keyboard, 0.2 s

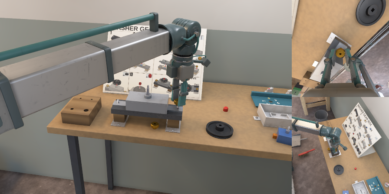R 118 406 750, 0 100 0, 47 1 -88, 27. Camera 507, 1 47 88, 100 -2 0

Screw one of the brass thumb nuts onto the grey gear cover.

> f4 x27
